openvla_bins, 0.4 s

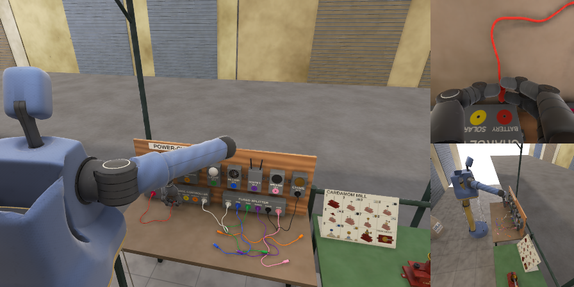R -281 404 1723, 5 82 57, -95 -14 28, 2, tips 0 -15 159, 15 5 161, -15 14 161. Base. Camera 1197, -1 -89 -46

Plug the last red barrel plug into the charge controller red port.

130 125 140 128 128 128 0 128 128 129 128 129 129 128 129 129 128 128 128
